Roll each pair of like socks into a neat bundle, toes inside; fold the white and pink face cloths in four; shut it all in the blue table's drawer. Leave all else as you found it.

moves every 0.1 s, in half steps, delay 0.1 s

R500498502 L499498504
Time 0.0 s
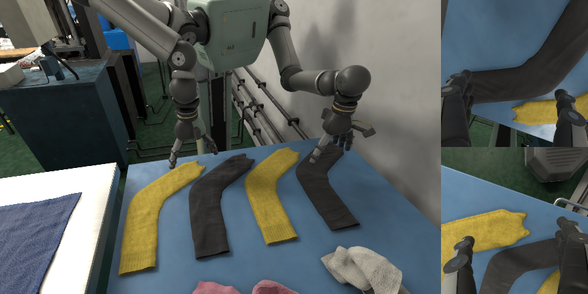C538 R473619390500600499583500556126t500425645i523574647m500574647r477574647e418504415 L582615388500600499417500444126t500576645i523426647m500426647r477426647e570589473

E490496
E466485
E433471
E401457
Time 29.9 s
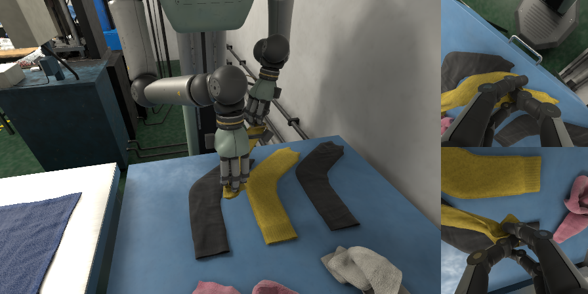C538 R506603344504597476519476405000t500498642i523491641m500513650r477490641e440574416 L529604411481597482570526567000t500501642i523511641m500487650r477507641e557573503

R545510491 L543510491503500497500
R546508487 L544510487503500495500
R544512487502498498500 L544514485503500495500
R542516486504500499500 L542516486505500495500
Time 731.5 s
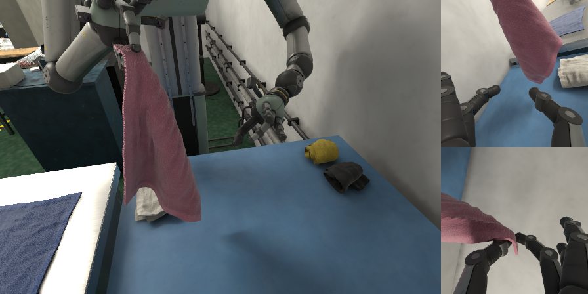C538 R467521336548521415532405495000t500490646i523578645m500507648r477578645e378562417 L512579357442524422448562558046t500533645i523401633m500470647r477402633e569546487

hold
hold
hold
hold
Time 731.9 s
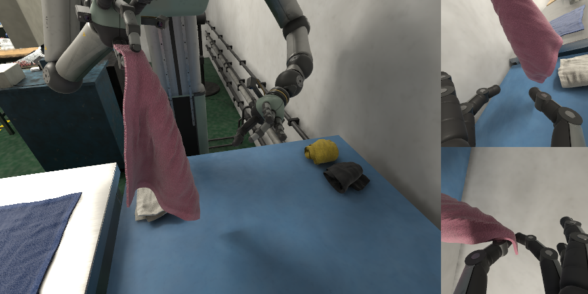C538 R467521336548521415532405495000t500490646i523578645m500507648r477578645e378562417 L512579357442524422448562558046t500533645i523401633m500470647r477402633e569546487

hold
hold
hold
hold
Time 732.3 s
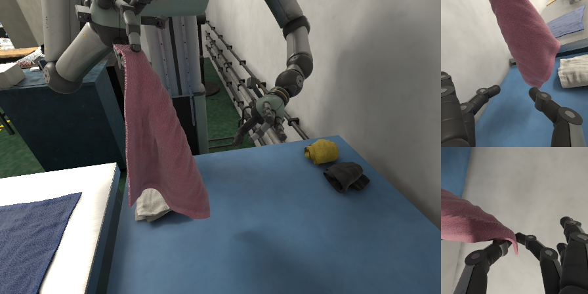C538 R467521336548521415532405495000t500490646i523578645m500507648r477578645e378562417 L512579357442524422448562558046t500533645i523401633m500470647r477402633e569546487

hold
hold
hold
hold
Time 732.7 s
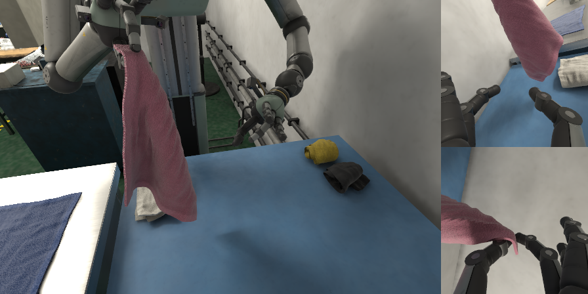C538 R467521336548521415532405495000t500490646i523578645m500507648r477578645e378562417 L512579357442524422448562558046t500533645i523401633m500470647r477402633e569546487

hold
hold
hold
hold
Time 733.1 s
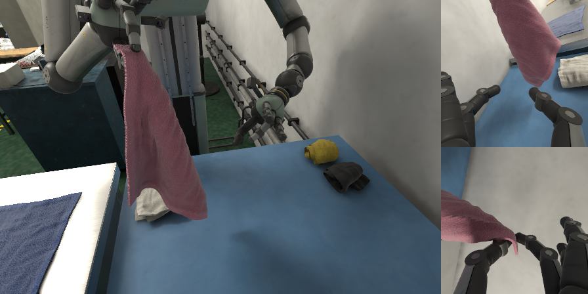C538 R467521336548521415532405495000t500490646i523578645m500507648r477578645e378562417 L512579357442524422448562558046t500533645i523401633m500470647r477402633e569546487

hold
hold
R502500494504506493500 L491500502503494505500
R504500485510512484500 L484502500503490511500
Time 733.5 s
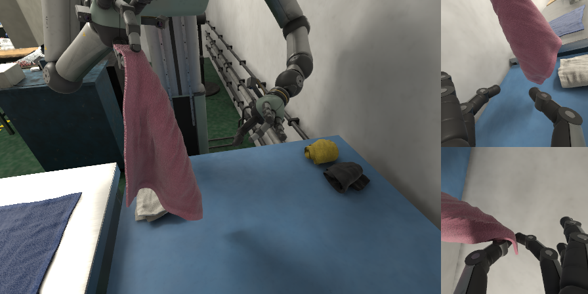C538 R467521335547521414532405495000t500490646i523578645m500507648r477578645e380562418 L512579357442524422447562558046t500533645i523401633m500470647r477402633e568547487

R507502483514512479500 L481504501505488514500
R507502483512512478500 L483506502505488514500
R505502483512514480500 L481504501505486514500
R503500480512514478500 L480504499505486514500
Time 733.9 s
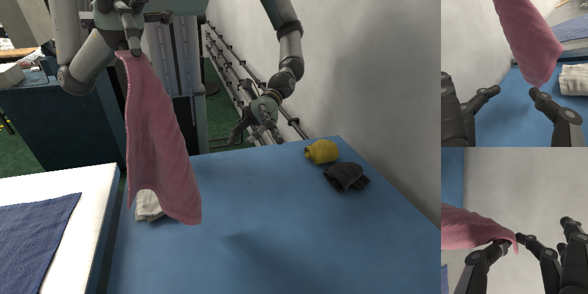C538 R469522331543522412516403483000t500490646i523578645m500507648r477578645e391565419 L508580357447521418436554555046t500533645i523401633m500470647r477402633e561551490

R505500481512512478500 L480502499505488514500
R505502481514512479500 L479504501505488514500
R505502483514514479500 L481504501503488513500
R505500483512514478500 L481504501505488514500
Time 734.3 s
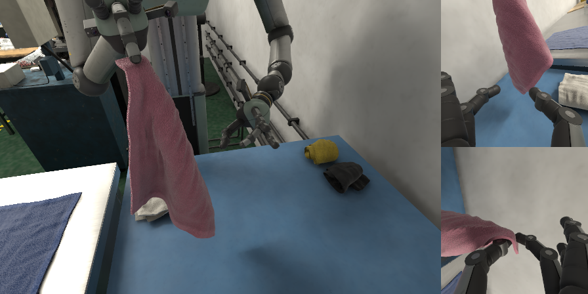C538 R470522326538525411498404473000t500490646i523578645m500507648r477578645e402565418 L504581356453519414426545550046t500533645i523401633m500470647r477402633e553554492

R507500483512512480500 L481504501505488514500
R505500483512512480500 L479504501505486514500
R503502480514514479500 L479504501505486514500
R505502481514512479500 L480502499505488514500
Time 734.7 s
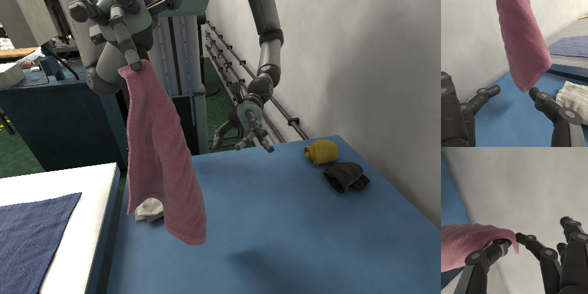C538 R472523322534527410481408465000t500490646i523578645m500507648r477578645e412564417 L501582356459517410417534544046t500533645i523401633m500470647r477402633e544557495

R507500483512512478500 L482502499505488512500
R505500483512514478500e532490488 L481504501505488512500
R505500483512514478500e523486475 L479504501505488514500
R505500483512512480500e521486475 L479504501505488514500
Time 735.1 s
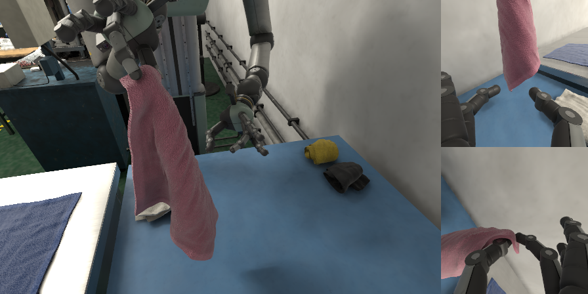C538 R474523317530531410462417459000t500490646i523578645m500507648r477578645e419561415 L497583355466517408411524538046t500533645i523401633m500470647r477402633e536559496

R505502481513512481500e519488474 L482504499505486514500
R505500481514512479500e513484468 L481504501505486514500
R505500483512512478500e514484473 L481504501505488514500
R504500485512512480500e513486475 L482502499503490511500
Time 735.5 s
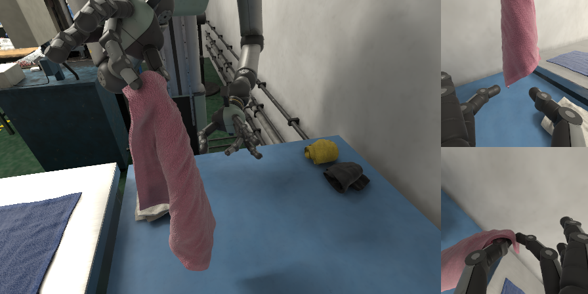C538 R475524313527536410447428455000t500490646i523578645m500507648r477578645e422558409 L493584355473517405405513529046t500533645i523401633m500470647r477402633e526561498

R503498490508508488500e509490482 L487500501502492507500
hold
hold
R499498504
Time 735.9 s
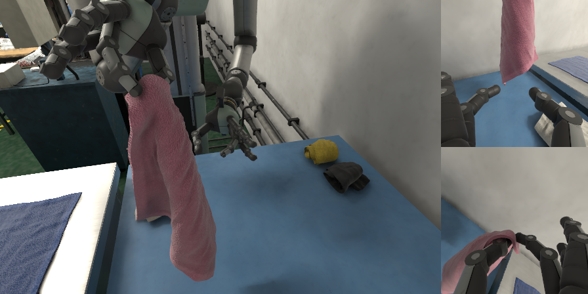C538 R476524310525538411439434455000t500490646i523578645m500507648r477578645e423557407 L492585355477517404404508525046t500533645i523401633m500470647r477402633e523561498

hold
hold
L500500500
hold
